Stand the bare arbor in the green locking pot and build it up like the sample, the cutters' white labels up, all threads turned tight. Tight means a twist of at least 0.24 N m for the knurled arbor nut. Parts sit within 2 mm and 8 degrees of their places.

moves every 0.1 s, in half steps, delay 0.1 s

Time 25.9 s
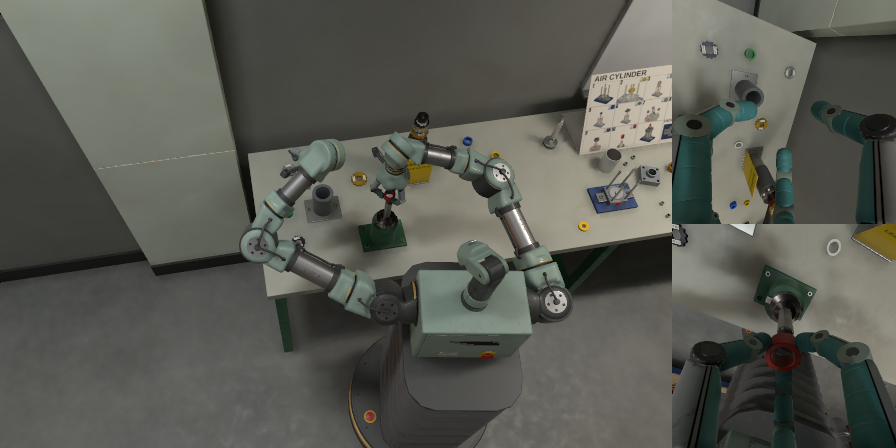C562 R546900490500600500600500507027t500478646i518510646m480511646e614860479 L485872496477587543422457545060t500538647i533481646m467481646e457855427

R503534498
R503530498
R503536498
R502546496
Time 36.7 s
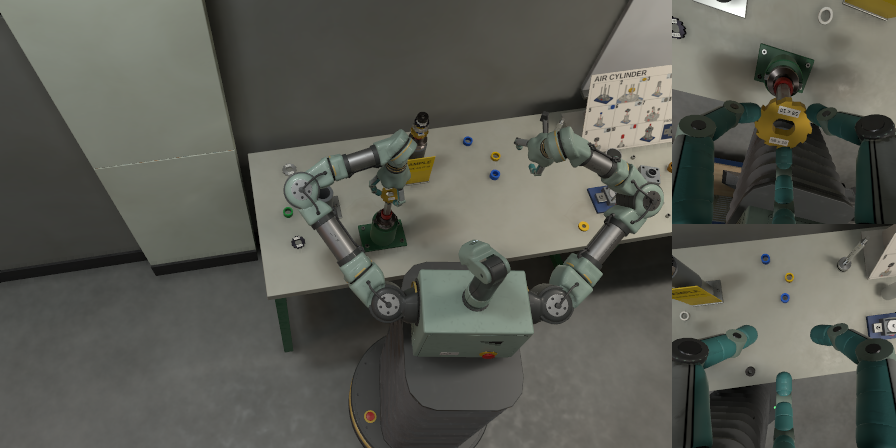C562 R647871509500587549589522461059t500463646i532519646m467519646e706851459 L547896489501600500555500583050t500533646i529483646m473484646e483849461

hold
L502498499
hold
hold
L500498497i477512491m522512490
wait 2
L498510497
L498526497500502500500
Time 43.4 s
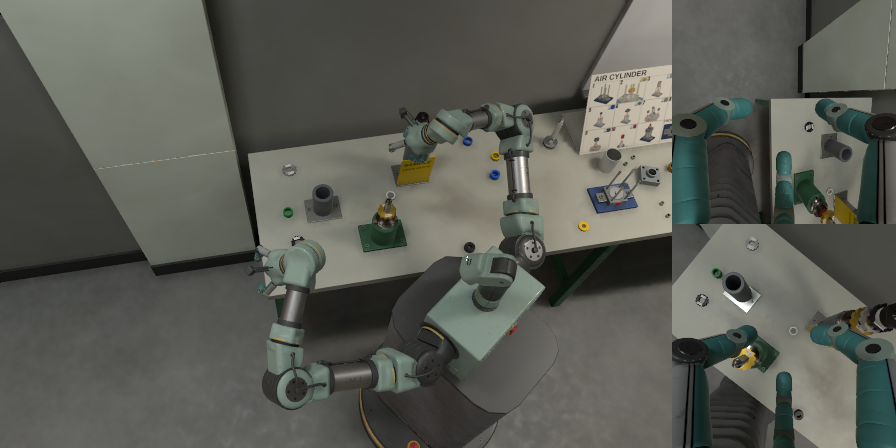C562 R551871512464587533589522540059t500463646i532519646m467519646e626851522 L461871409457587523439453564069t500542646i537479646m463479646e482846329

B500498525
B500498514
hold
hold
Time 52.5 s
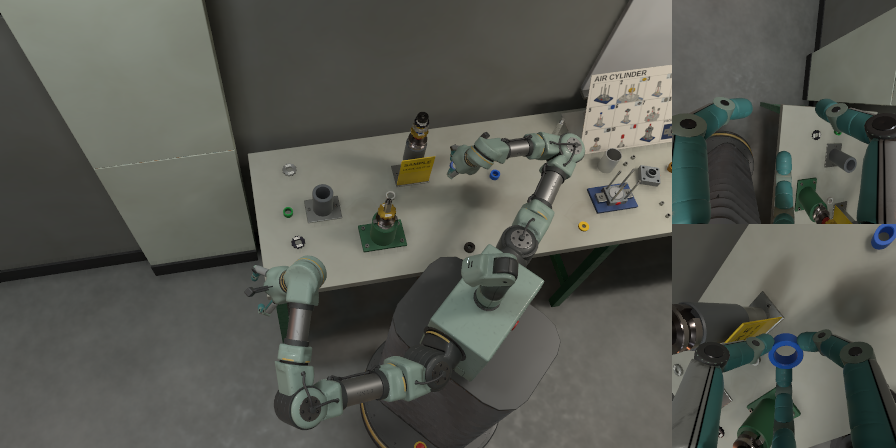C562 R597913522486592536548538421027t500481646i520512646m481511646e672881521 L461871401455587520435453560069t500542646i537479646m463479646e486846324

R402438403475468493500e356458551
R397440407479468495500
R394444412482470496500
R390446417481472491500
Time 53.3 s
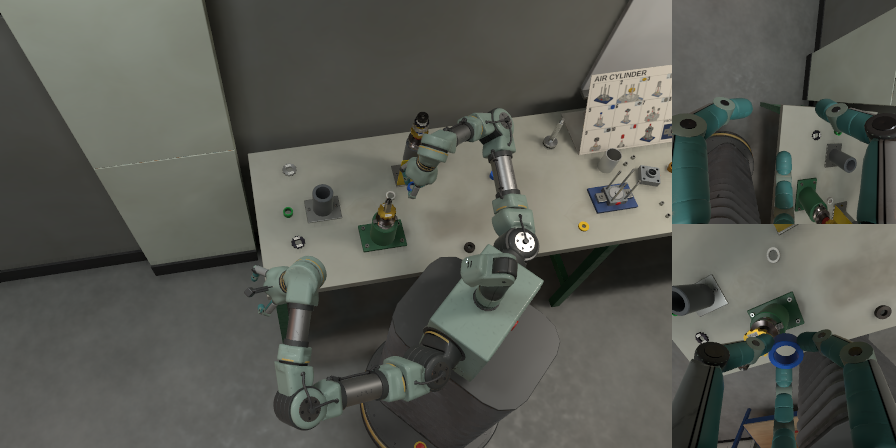C562 R558896494493600506574509434027t500481646i520512646m481511646e615865527 L461871401455587520435453560069t500542646i537479646m463479646e486846324

R419490467488490487500
R447502479492492493500
hold
hold
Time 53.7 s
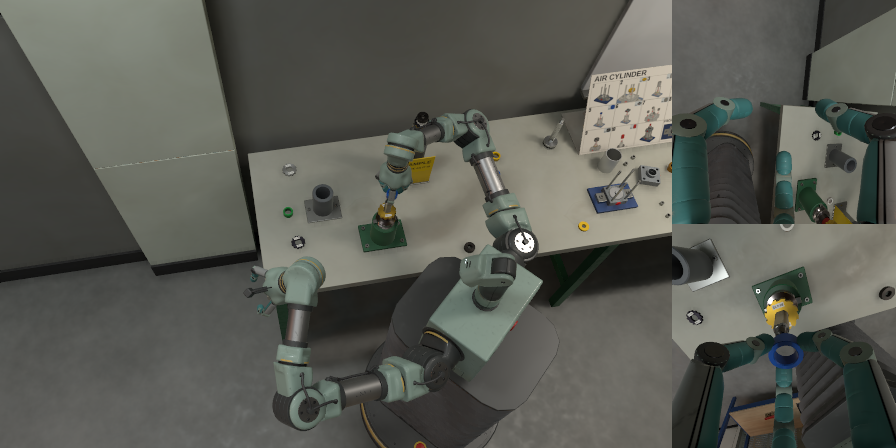C562 R546896489500600500578499438027t500481646i520512646m481511646e602863523 L461871401455587520435453560069t500542646i537479646m463479646e486846324

R503498500501500502500
hold
hold
hold
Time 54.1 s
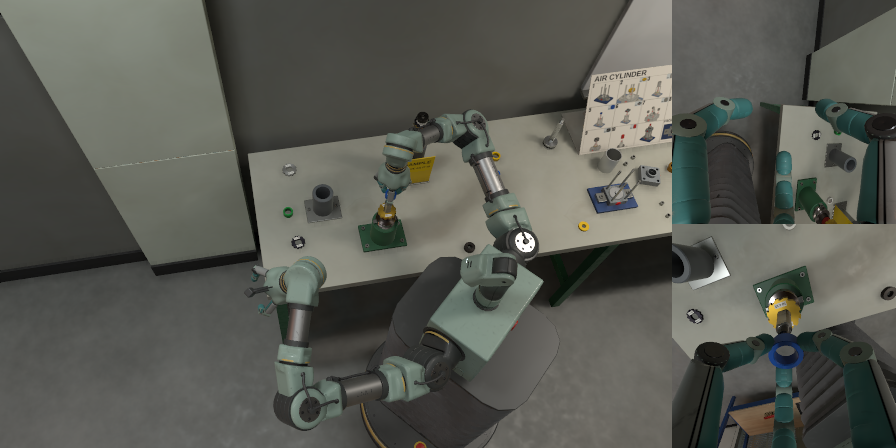C562 R546896489500600500578500438027t500481646i520512646m481511646e602863523 L461871401455587520435453560069t500542646i537479646m463479646e486846324

hold
R506498501
hold
R506498501
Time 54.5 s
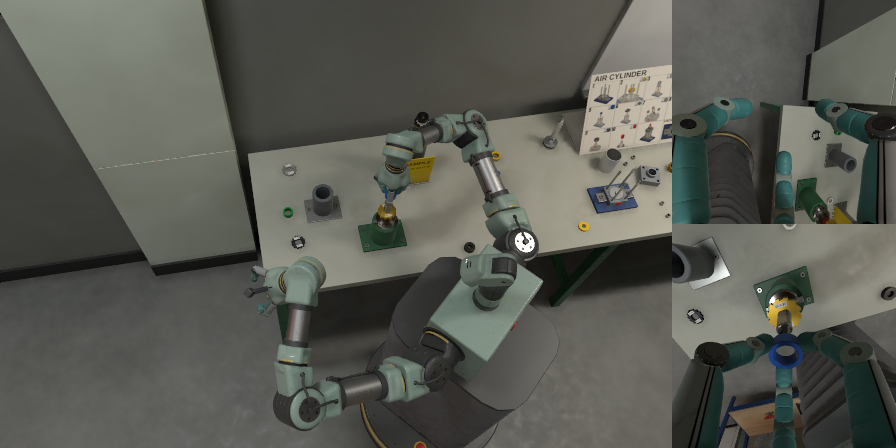C562 R547896489500600500578500438027t500481646i520512646m481511646e602863523 L461871401455587520435453560069t500542646i537479646m463479646e486846324

hold
hold
R503516500
R500532500i481490490
R500542500
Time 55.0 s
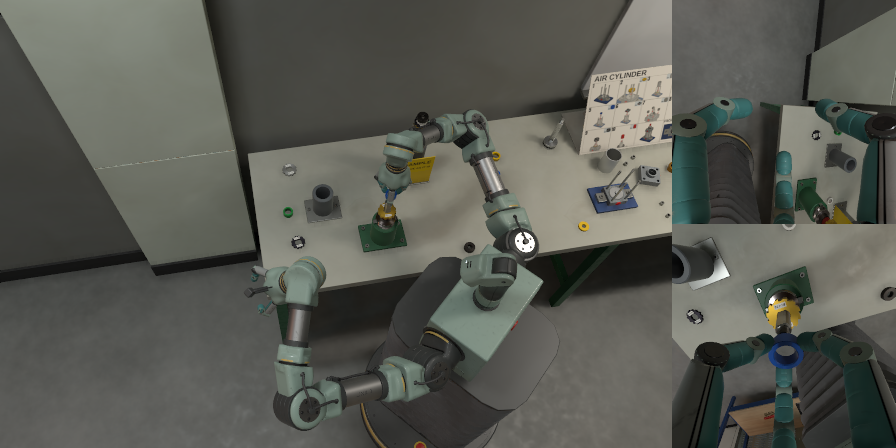C562 R547898489500600500578500438027t500481646i520512646m481511646e602865524 L461871401455587520435453560069t500542646i537479646m463479646e486846324

R500540500
R501540502
R503540500e496538505
R503550500e496546505
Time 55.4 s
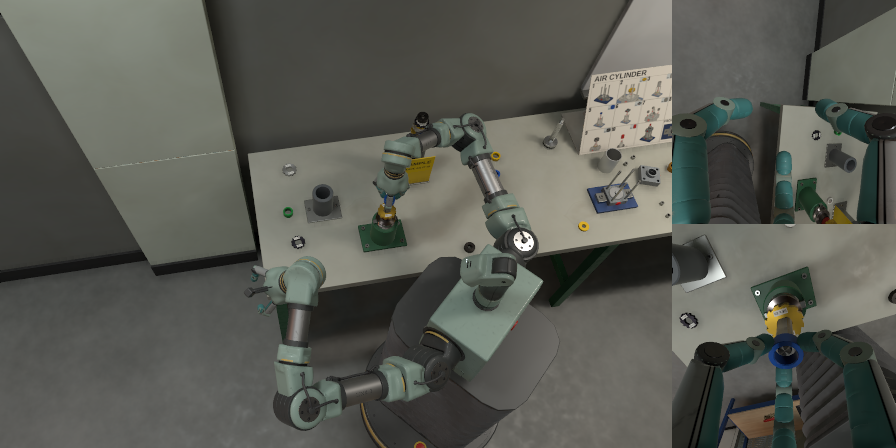C562 R546906490500600500578500438027t500481646i520512646m480511646e602871525 L461871401455587520435453560069t500542646i537479646m463479646e486846324

R504562499e499552506
R504560499e501548504
R504546499
R503526498
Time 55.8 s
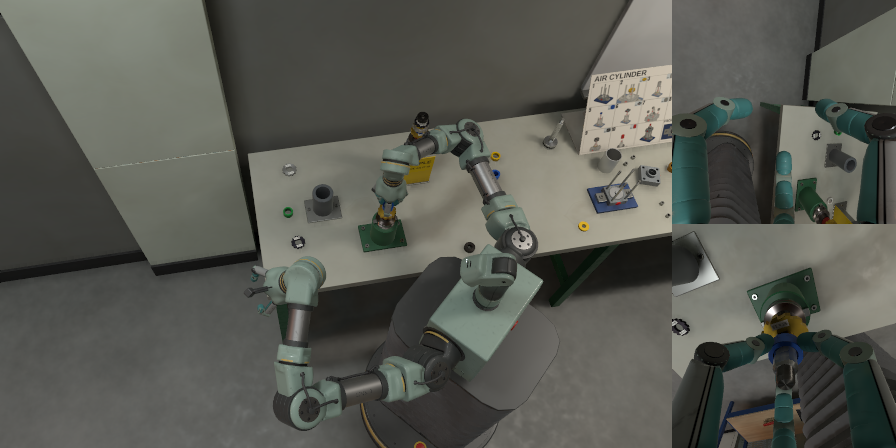C562 R546917490500600500578500438027t500481646i520512646m480511646e602879526 L461871401455587520435453560069t500542646i537479646m463479646e486846324

hold
hold
Rt500511495i486493493m514492493
R503496500t500504498i495498498m505497498
R503480500t500499500i501500500m499500500
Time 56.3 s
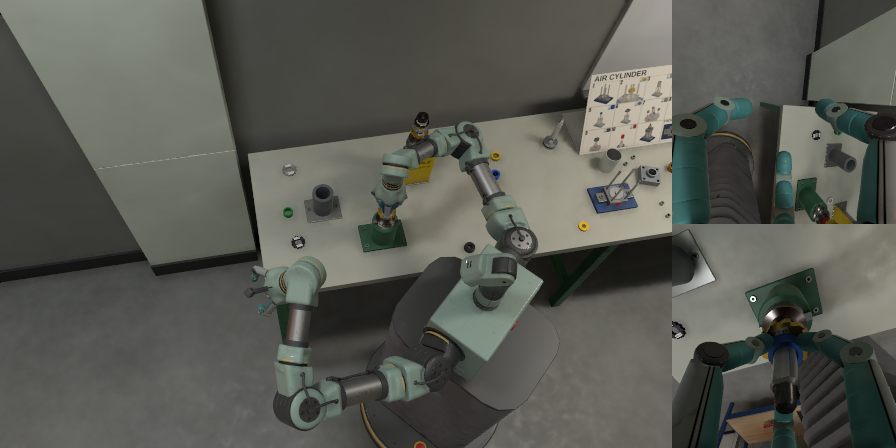C562 R546919490500600500578500438028t500480646i520512646m480511646e602880526 L461871401455587520435453560069t500542646i537479646m463479646e486846324

R502458499t500498500i502501500m498501500
R503430498t500497500i502502500m498502500
R502410499501500502500t500496500i503502500m497502500
R498400501505502511500t500487500i510506500m490506500
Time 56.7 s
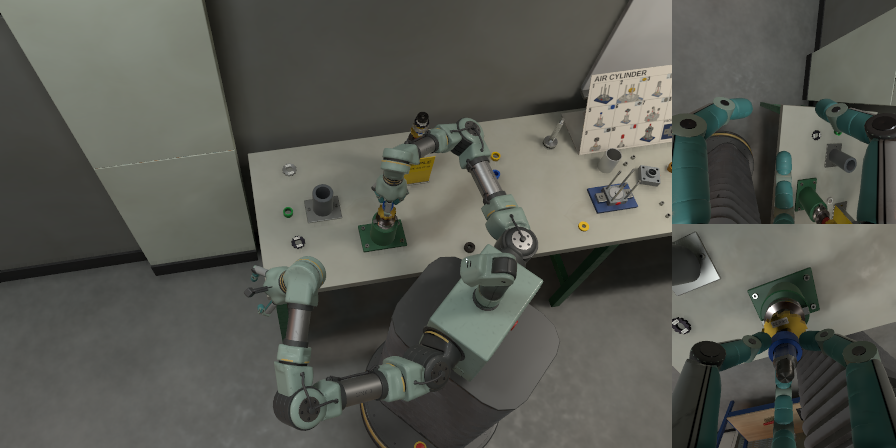C562 R546908490500600500578501438035t500476646i523514646m477513646e602872525 L461871401455587520435453560069t500542646i537479646m463479646e486846324

R495400504515504524500t500482500i514508500m486508500
R492410506525508544500t500486500i511506500
R488424511532510558500m494504500e528480504
R488442511530508555500
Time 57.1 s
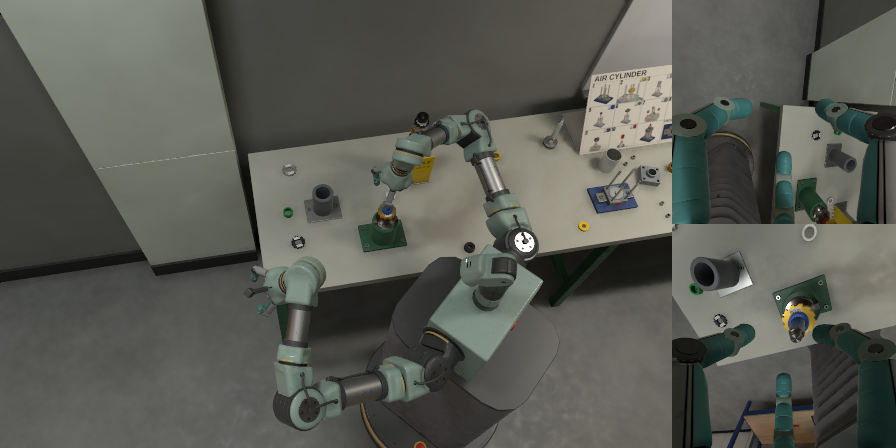C562 R543891491476596514572527436066t500459647i535521646m464520646e606863525 L461871401455587520435453560069t500542646i537479646m463479646e486846324

R489456508523506542500
R494474505512502523500
hold
hold
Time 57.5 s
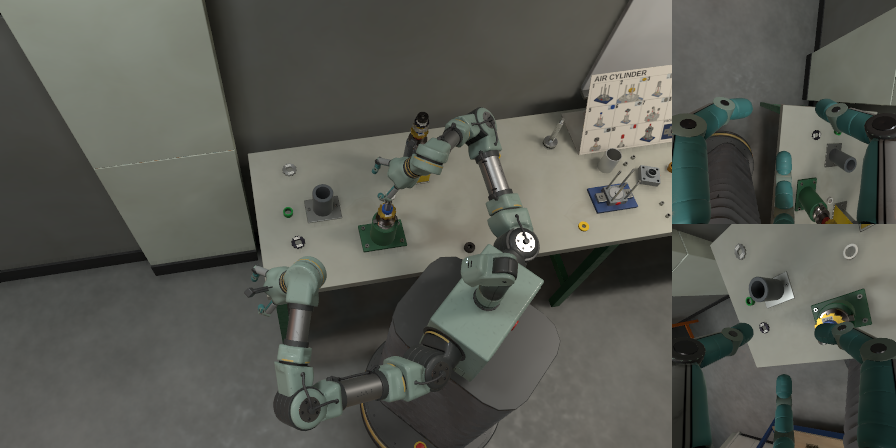C562 R541886493459588525563547439067t500458647i536521646m464521646e608862525 L461871401455587520435453560069t500542646i537479646m463479646e486846324

hold
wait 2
B503503500
B508509500
B514516500
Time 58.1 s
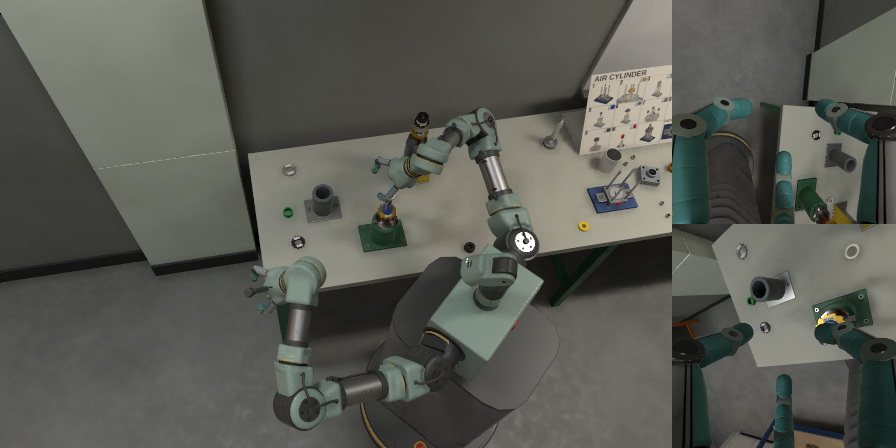C562 R541885493459588524564547439067t500458647i536521646m464521646e606862525 L461870401455587520435453560069t500542646i537479646m463479646e484846323

B520523500
B525530499
B530535499
B534540499
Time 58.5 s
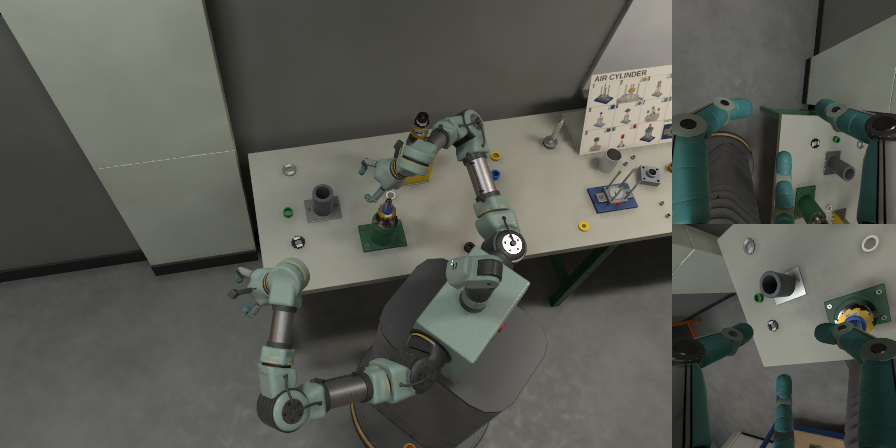C562 R527886490459588524564547439067t500458647i536521646m464521646e591862522 L446871399455587520435453560069t500542646i537479646m463479646e468846321

B538544499
B541548499
B544550499
B546552499
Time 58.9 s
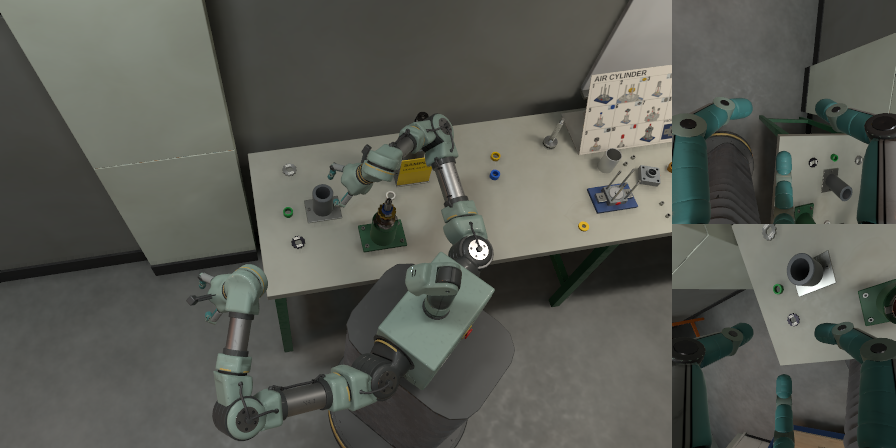C562 R502886486459588525563547438067t500458647i536521646m464521646e565862517 L422870394455587520435453560069t500542646i537479646m463479646e442846317

B547554499
B547555498
B546554498
B545552499
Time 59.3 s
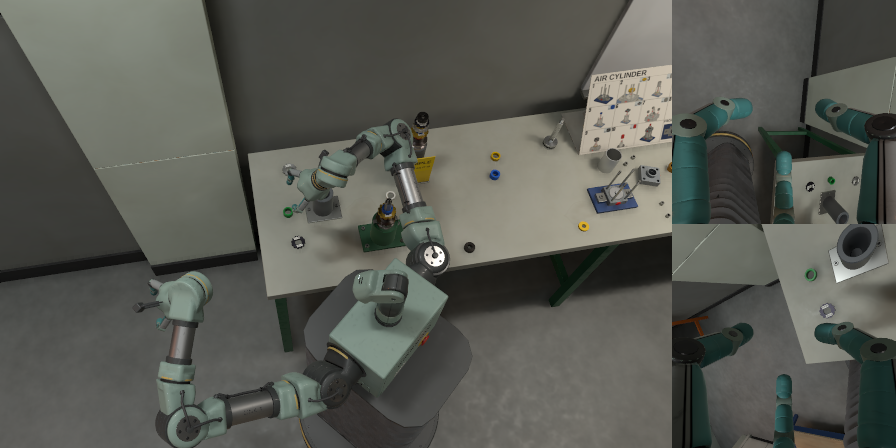C562 R472886481459588525563547438067t500458647i536521646m464521646e536862512 L391871390456587521436453560069t500542646i537479646m463479646e412846312

B543550499
B540546499
B536542499
B533538499
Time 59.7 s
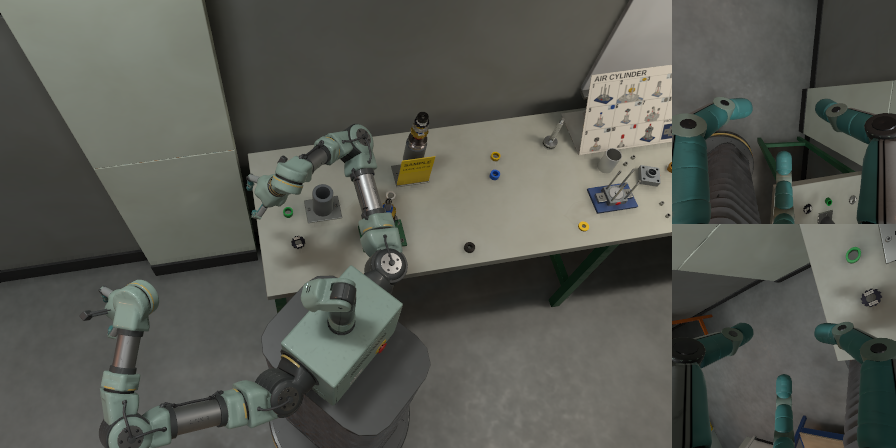C562 R445886476460588525563547438067t500458647i536521646m464521646e511862508 L364871385456587521436453560069t500542646i537479646m463479646e386845308

B528533499
B523527500
B518521500
B512514499
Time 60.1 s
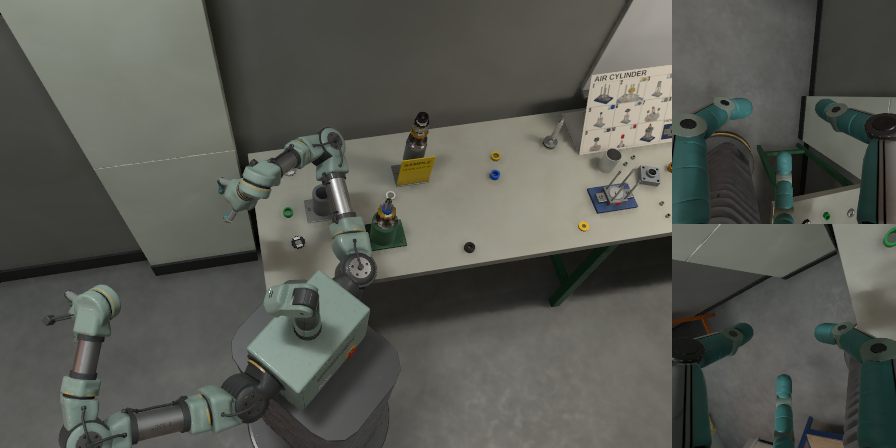C562 R428886473460588525563547438067t500458647i536521646m464521646e495862505 L347871382456587521436453561069t500542646i537479646m463479646e370845305

B506507499
hold
hold
hold
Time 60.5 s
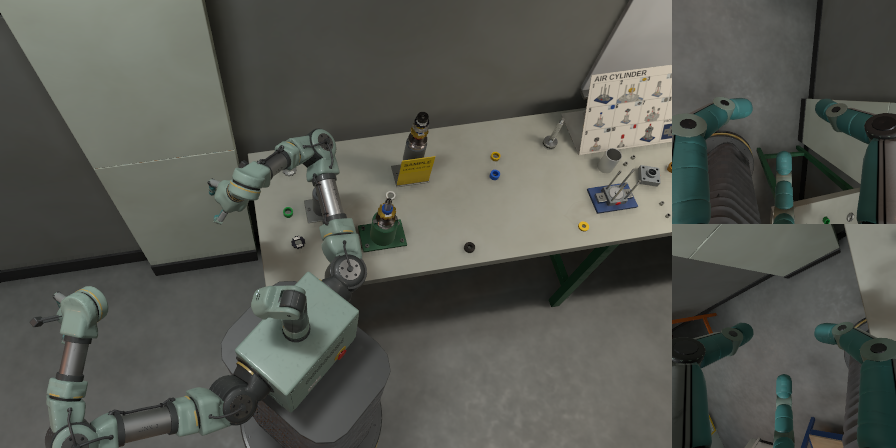C562 R425886473460588525563547438067t500458647i536521646m464521646e493862505 L344871382456587521436453561069t500542646i537479646m463479646e367845305

hold
hold
hold
hold
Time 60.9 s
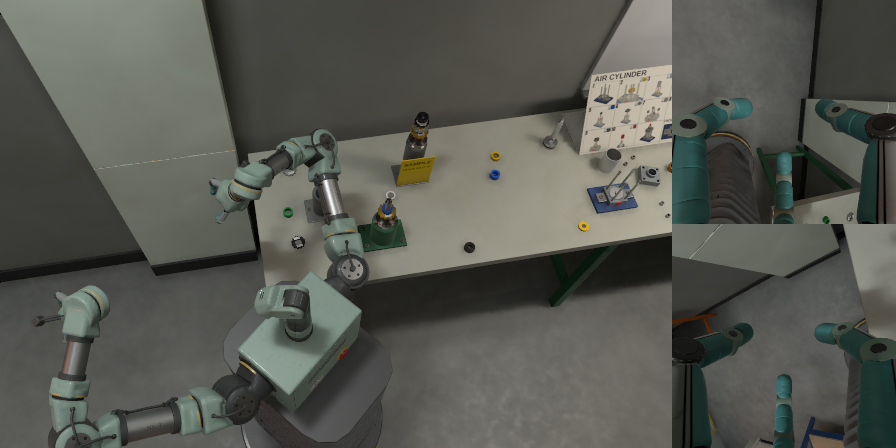C562 R425886473460588525563547438067t500458647i536521646m464521646e493862505 L343871382456587521436453561069t500542646i537479646m463479646e367846305

hold
hold
hold
hold
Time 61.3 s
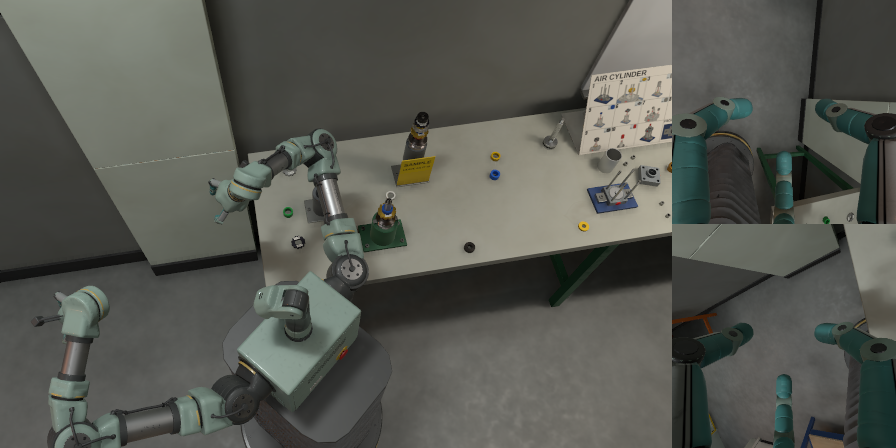C562 R425886473460588525563547438067t500458647i536521646m464521646e493862505 L344871382456587521436453561069t500542646i537479646m463479646e367846305

R511510515499502498500
R519522533497504500500
R535540561496510498500
R547552582496514498500
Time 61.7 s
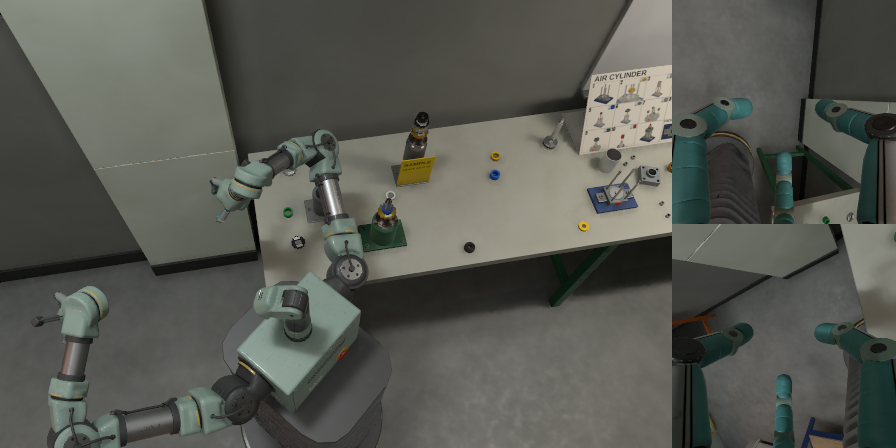C562 R427888477460588525562546436067t500458647i536521646m464521646e498866507 L343871382456587521436453561069t500542646i537479646m463479646e367846305

R555564599500520497500
R561568607506526498500
R561568611510530500500
R561566611510532500500
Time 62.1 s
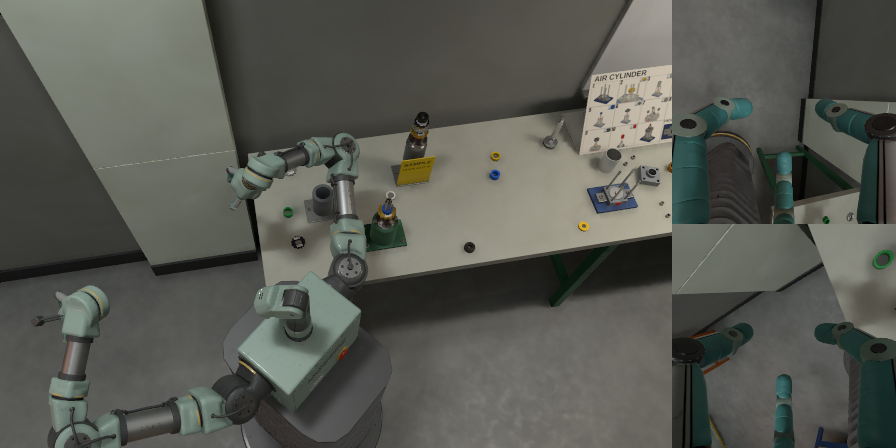C562 R437901495466589531553545429067t500458647i536521646m464521646e516876509 L344871382456587521436453561069t500542646i537479646m463479646e367846305

R561566611508532501500
R563566613504532502500
R563566613502532503500
R563568613500532503500
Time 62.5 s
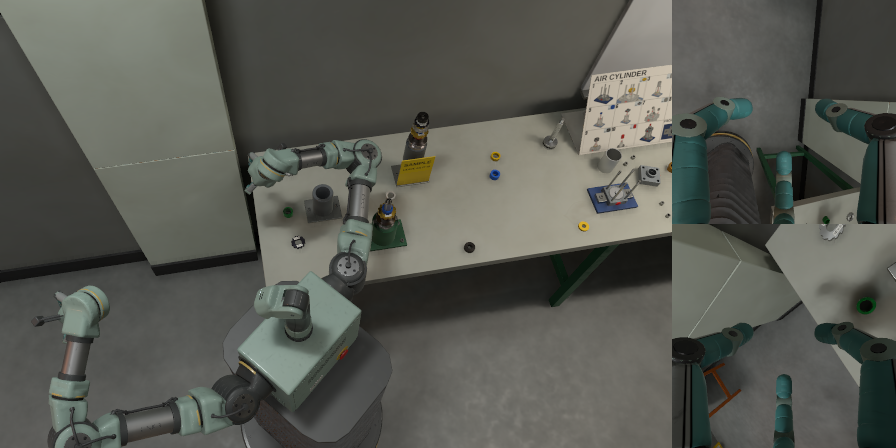C562 R448913517472587540538549421067t500458647i536521646m464521646e532884508 L344871382456587521436453561069t500542646i537479646m463479646e367846305

R560570612493532500500
R557572609480530497500
R550570599466526490500
R545568589455522486500
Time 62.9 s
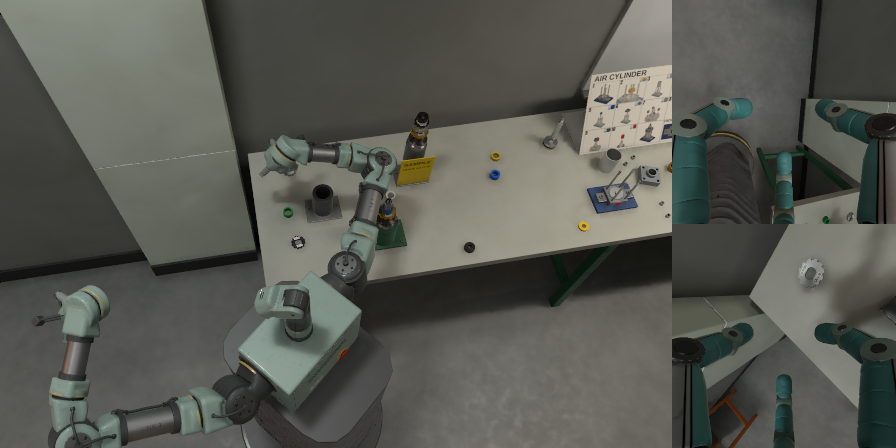C562 R459927538481591538521541411067t500458647i536521646m464521646e539889506 L344871382456587521436453561069t500542646i537479646m463479646e367846305

R537568577451518481500
R533572565454516481500
R526574553460514482500
R518566534473512487500
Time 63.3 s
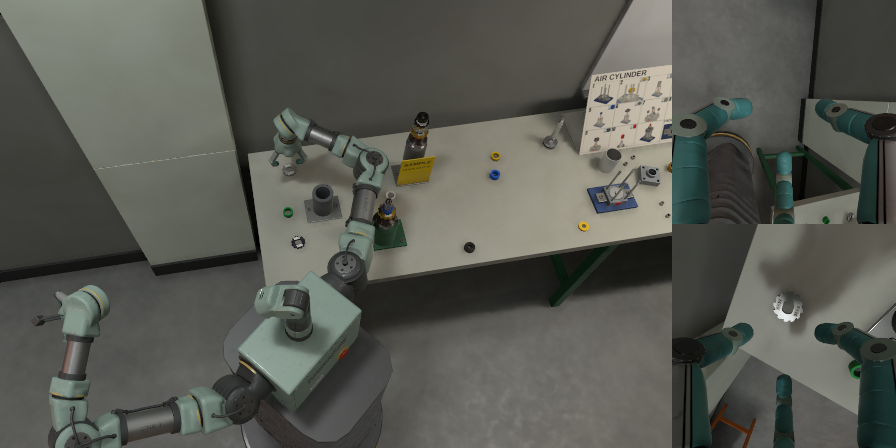C562 R467941552495599510513510401067t500458647i536521646m464521646e527891509 L344871383456587521436453561069t500542646i537479646m463479646e367846305

R510552517487508492500
R506528505495504496500
hold
hold
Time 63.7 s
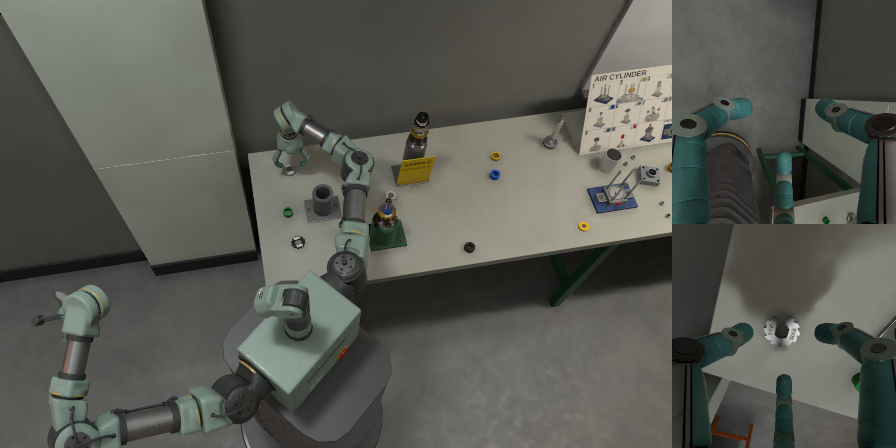C562 R469950555500600499509499400067t500458647i536521646m464521646e522893509 L344871383456587521436453561069t500542646i537479646m463479646e367846305

R500496497
hold
hold
hold
R500496497
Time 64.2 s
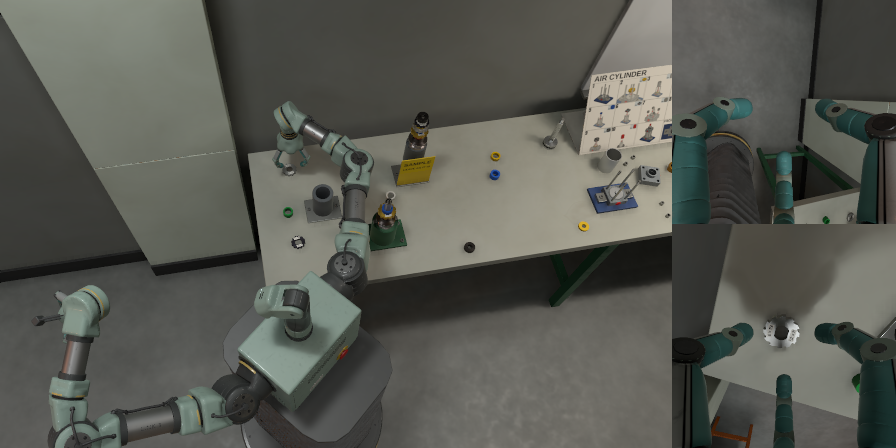C562 R468950555500600500509500400067t500458647i536521646m464521646e522893509 L344871383456587521436453561069t500542646i537479646m463479646e367846305

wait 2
R494514495500498500500
R487534492500496500500
R487554492500496500500
R491558494
R496552495501498502500
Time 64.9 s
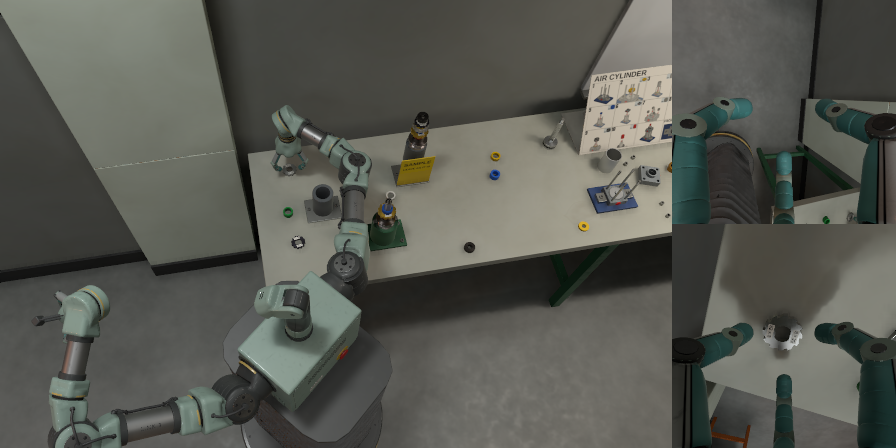C562 R466957554500600499511499401067t500458647i536521646m464521646e520898509 L344871383456587521436453561069t500542646i537479646m463479646e367846305

R499540496
R502522496
hold
hold
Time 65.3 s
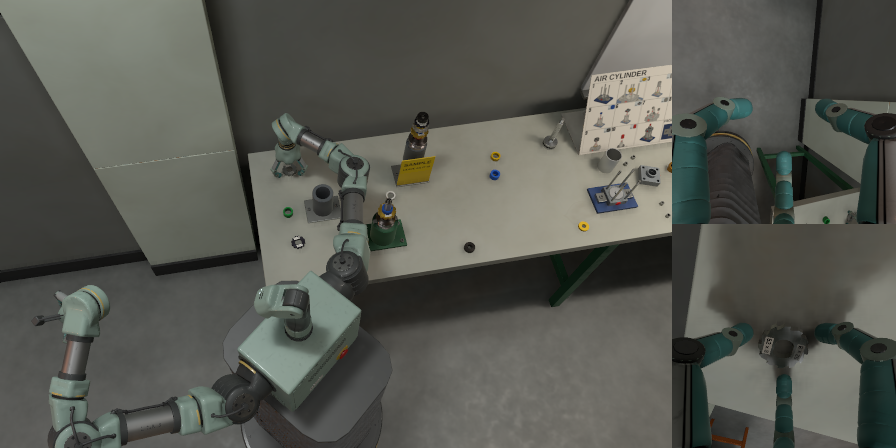C562 R466964554499600500512500401067t500458647i536521646m464521646e520900508 L344871383456587521436453561069t500542646i537479646m463479646e367845305

R502500499i501500501
Ri501501501
Rm499500501
Rt500504500i497498501m503498501
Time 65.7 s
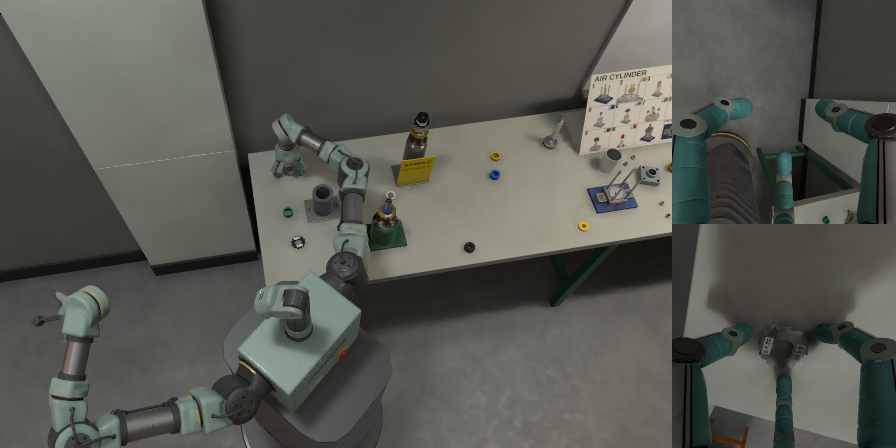C562 R466964554500600500512500401067t500458647i536521646m464521646e520900508 L344871382456587521436453561069t500542646i537479646m463479646e367846305

Rt500505500i496498500m504498500
Rt500505500m505497500
Rt500505500i495498500m505497500
Rt500505500i496498500m504497500
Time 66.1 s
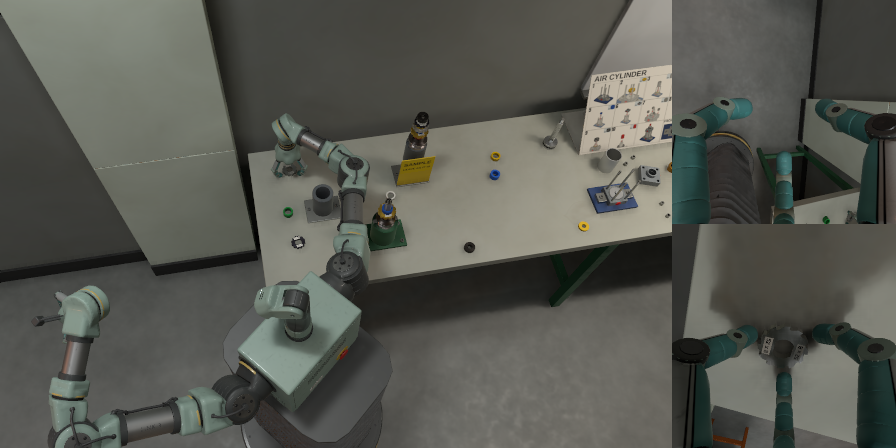C562 R466964554499600500512500401058t500464647i533519646m468519647e520900508 L344871382456587521436453561069t500542646i537479646m463479646e367846305

Rt500505500i496498500m504497500
Rt500505500i496498500m505497500
Rt500505500i496498500
Rt500505500i496498500m505498500
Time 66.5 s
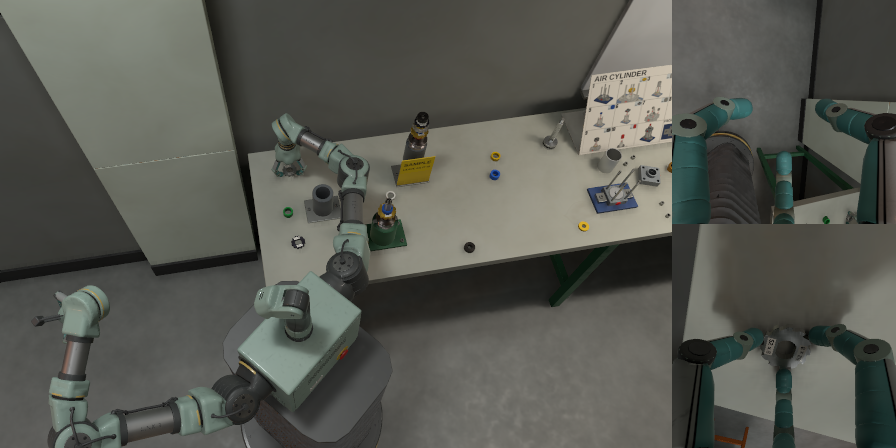C562 R466964554499600500512500401048t500470647i530517646m472516647e520900508 L344871382456587521436453561069t500542646i537479646m463479646e367846305

Rt500501500i496498500m505497500
Rt500505498i495497498m506496498
Rt500514495i483490494m517490493
Rt500523490i473484487m527485486
Rt500524489i471483485m529483484
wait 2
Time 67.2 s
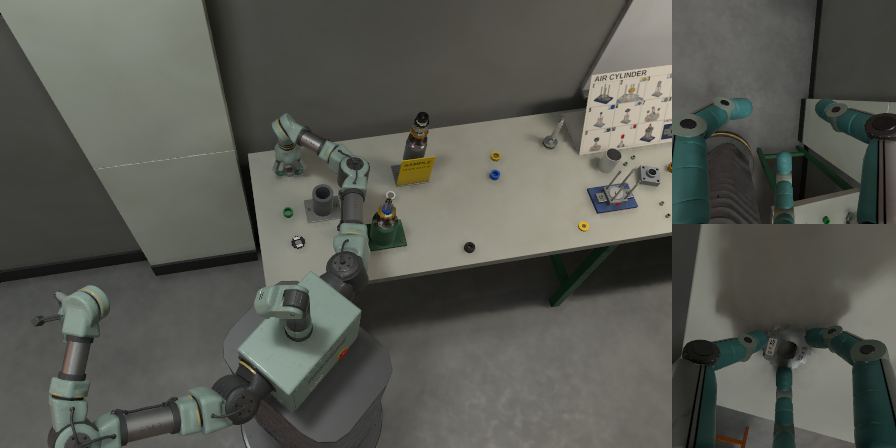C562 R466963554499600500512500401033t500478644i525513645m479511645e520900508 L344871382456587521436453561069t500542646i537479646m463479646e367845305

Rt500518492i475486487m524487486
Ri474486487m525486486
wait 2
R503490498
R503468498502500499500
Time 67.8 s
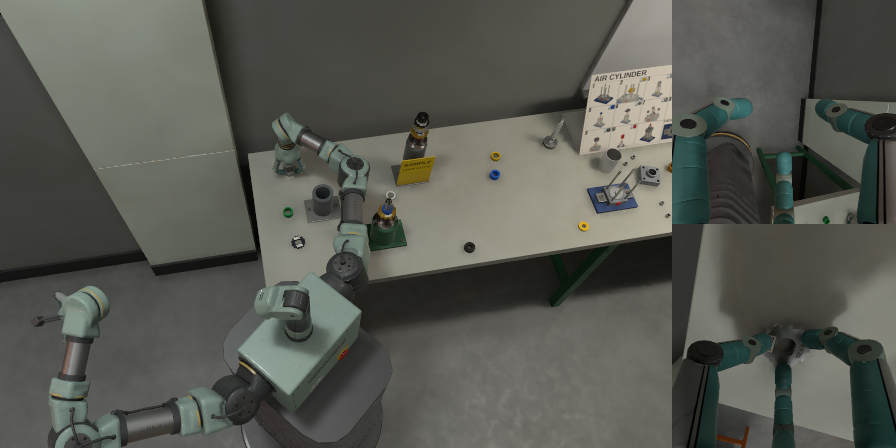C562 R466963554500600500512500401034t500478645i525513645m478511645e520900508 L344871382456587521436453561069t500542646i537479646m463479646e367846305

R503430498506500501500
R502398496510500503500
R502374496
R502364496
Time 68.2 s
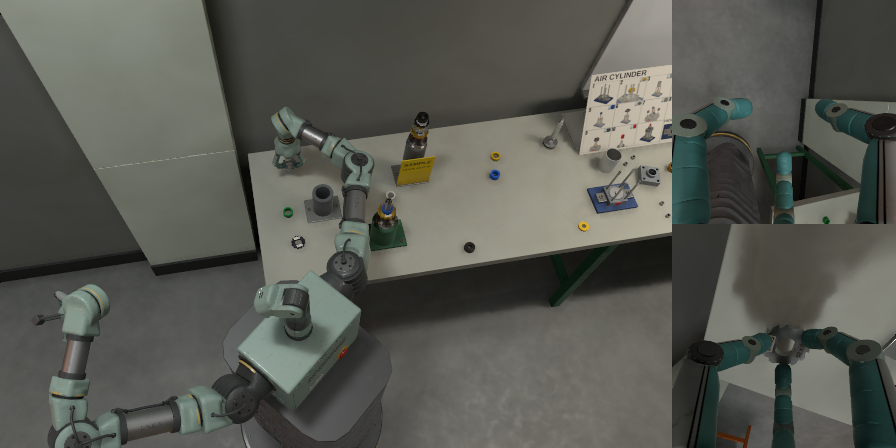C562 R466948554499600504512504401034t500478645i525513646m478511645e524892509 L344870383456587521436453561069t500542646i537479646m463479646e367845305

R500360497497500500500
R500360500493500498500
R499360498493500498500
R500358497
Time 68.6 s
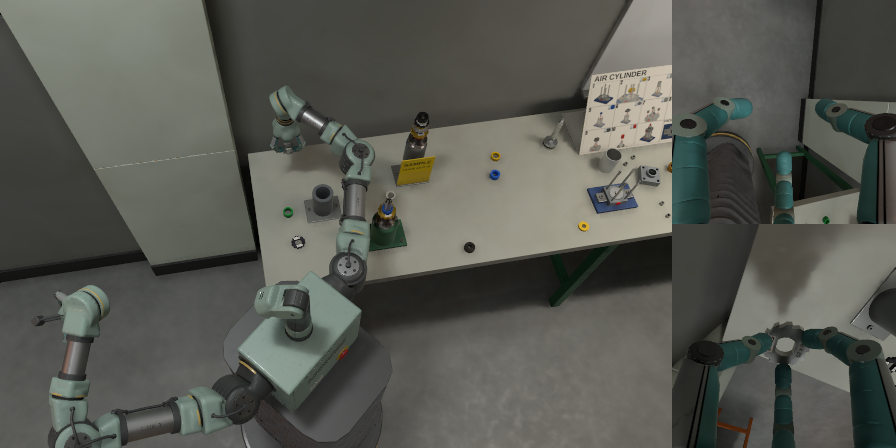C562 R466922554499600502512502401034t500478645i525513646m478512646e520878509 L344871383456587521436453561069t500542646i537479646m463479646e367846305

R501358494511500505500
R502360493527500510500e522426486
R504362492546500516500
R506366491557500520500
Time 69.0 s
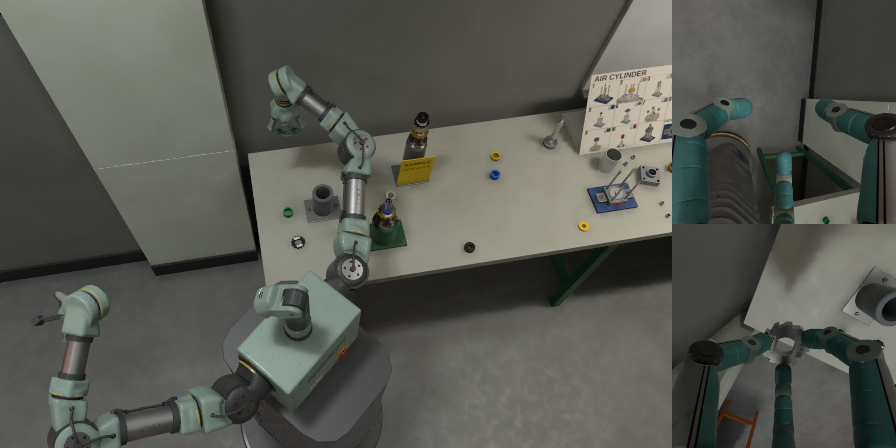C562 R466897554494599516511517402034t500478645i525513646m478512646e524865507 L344871383456587521436453561069t500542646i537479646m463479646e367845305

R504376492557500520500
R502392493550500518500
R501414494534500512500
R499436496520500507500
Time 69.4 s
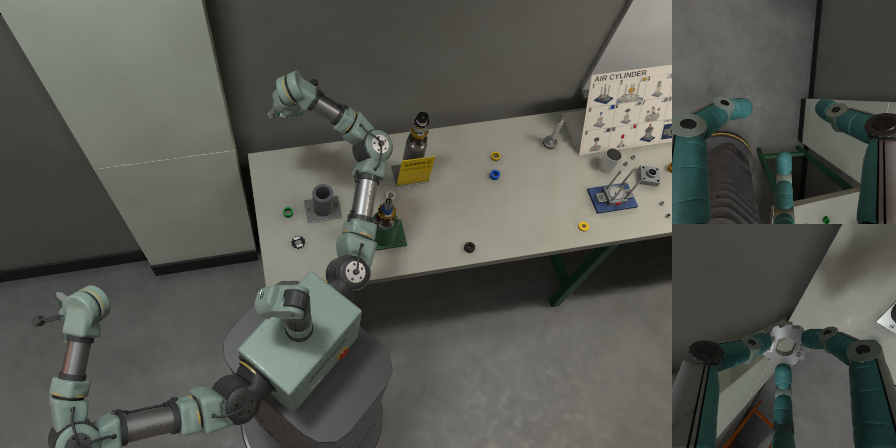C562 R466876554483587546508548413034t500478645i525514646m478512646e533861505 L344870382456587521436453561069t500542646i537479646m463479646e367846305

R500464497
R500482497
hold
hold
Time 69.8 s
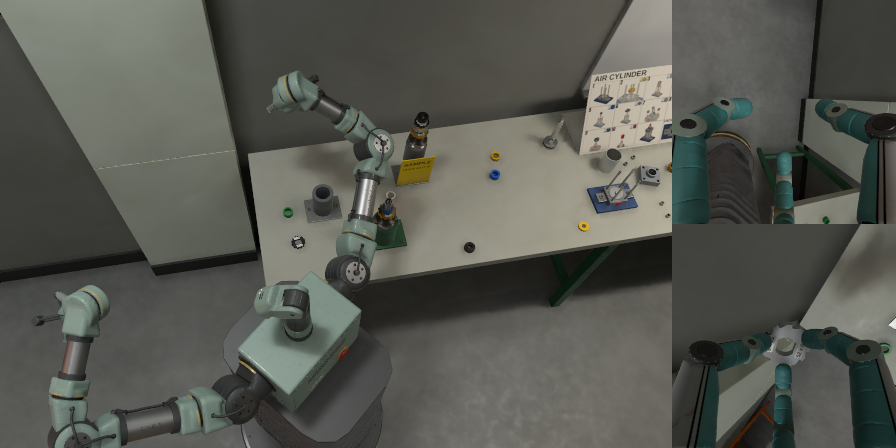C562 R466872554482585549507551414034t500478645i525514646m478512646e532859505 L344871383456587521436453561069t500542646i537479646m463479646e367846305

hold
B499499499
B496494497
B491487494
B486480491
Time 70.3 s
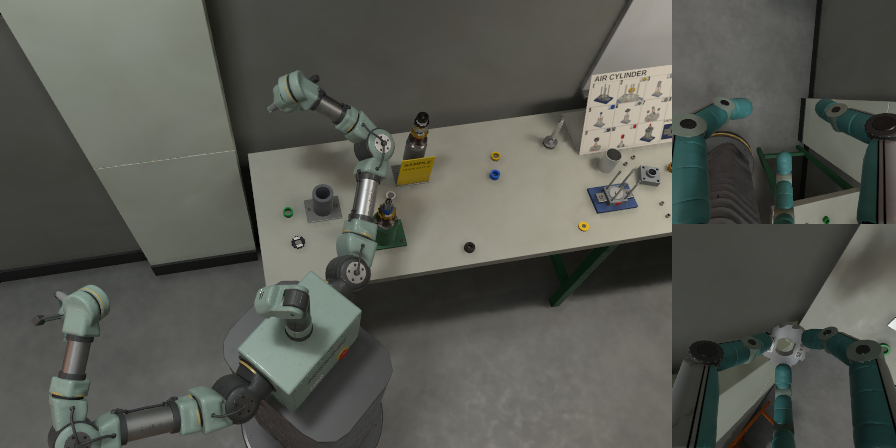C562 R468872554483585550507551414034t500478645i525514646m478512646e537859505 L345871383456587521436453561069t500542646i537479646m463479646e370846307

B481474487
B476467484
B472462481
R504498499 B469457479
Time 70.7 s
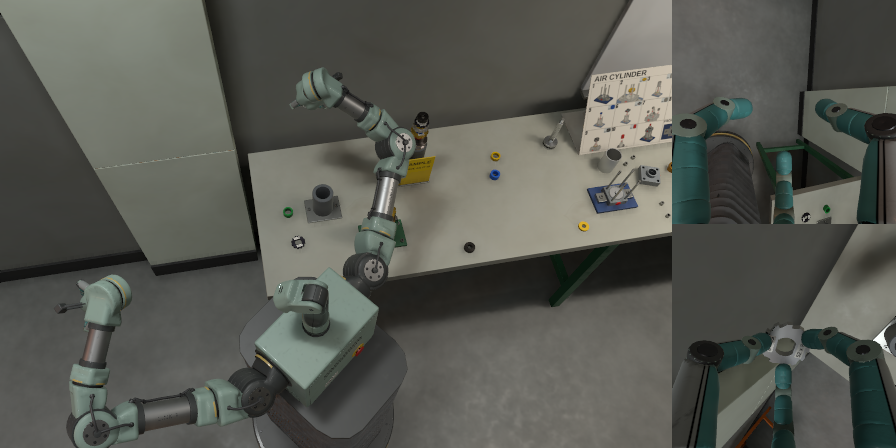C562 R491872558485585550503551414034t500478645i525514646m478512646e559859506 L361871393457587523439453564069t500542646i537479646m463479646e383845316

B465453476
B462449474
B460446473
B459444472
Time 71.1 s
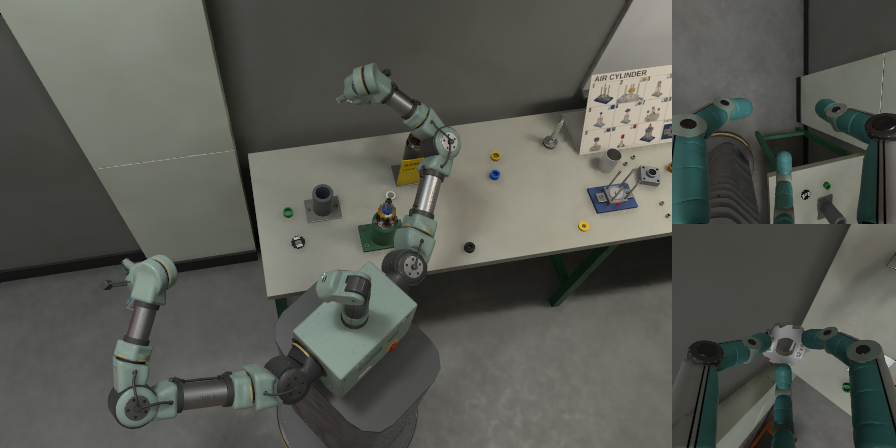C562 R529872564488585551497551414034t500478645i525514646m478512646e595859507 L387871408459587526444453568069t500542646i537479646m463479646e405846330

B457443471
B457442470
B457442471
B458443472
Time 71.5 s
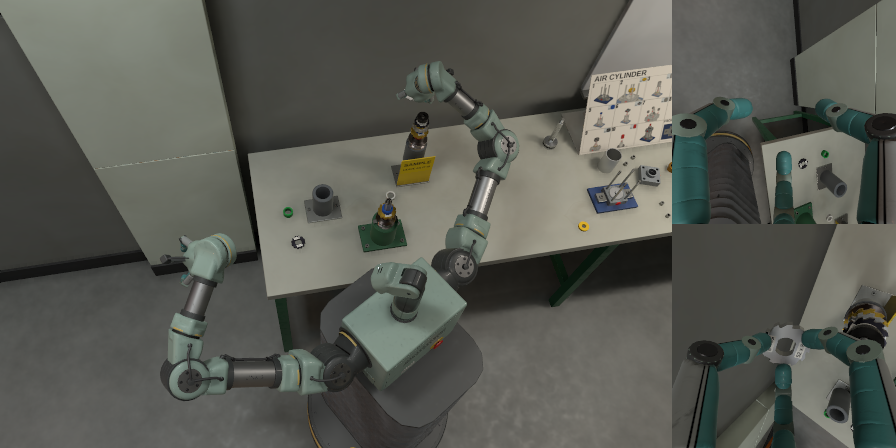C562 R576872566492585552489551415034t500478645i525514646m478512646e636859504 L421870423461587529450453573069t500542646i537479646m463479646e432845344

B459445472
B461448473
B463451475
B467454478
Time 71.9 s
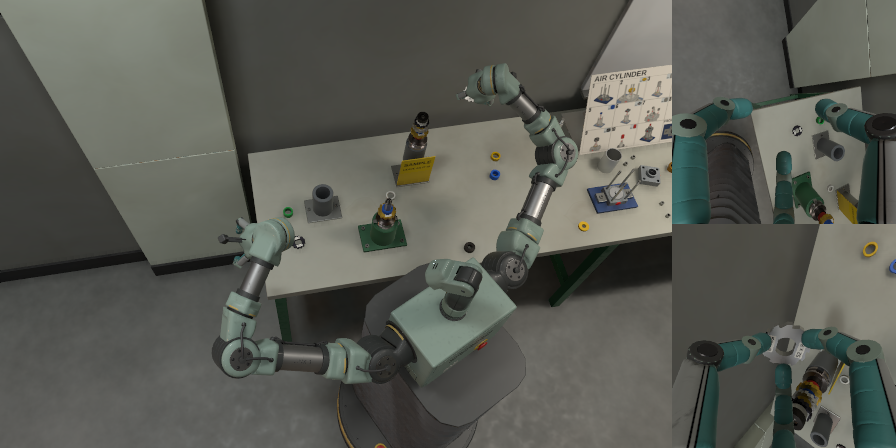C562 R620872565496585552482551416034t500478645i525514646m478512646e673859498 L454870435463587532456453576069t500542646i537479646m463479646e457846355

B471459480
B474465482
B478471485
B483477488
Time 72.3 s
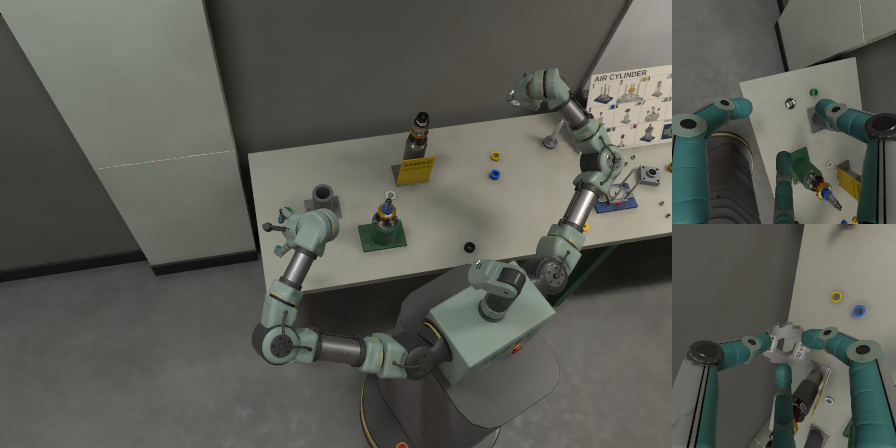C562 R651872562499585552477551417034t500478645i525514646m478512646e698859492 L478870442465587534461453579069t500542646i537479646m463479646e475846361

B488483492
B493490495
hold
hold
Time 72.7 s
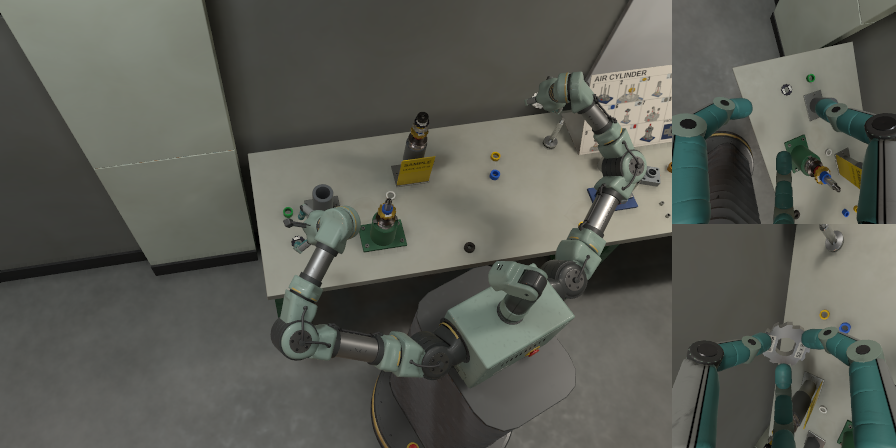C562 R663872560501585552476551418034t500478645i525514646m478512646e706859490 L487870443466587535462453580069t500542646i537479646m463479646e481846363

hold
hold
hold
hold
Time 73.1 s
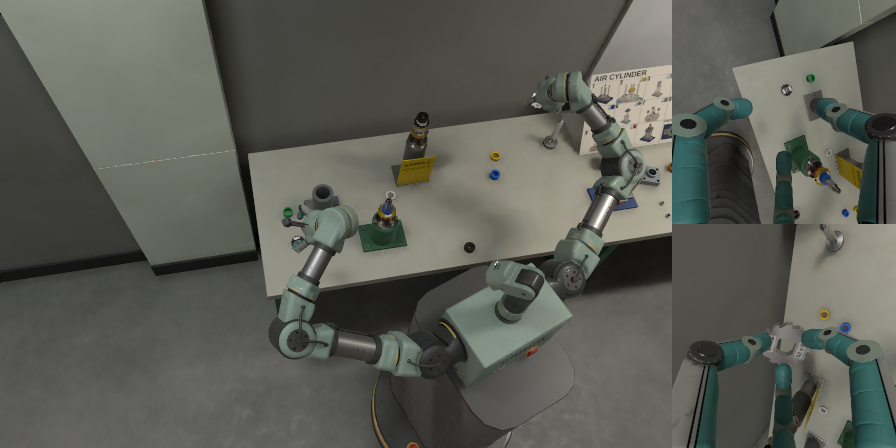C562 R661872560501585552476551417034t500478645i525514646m478512646e706859490 L486871444466587535462453580069t500542646i537479646m463479646e481845363

hold
hold
hold
R482500486
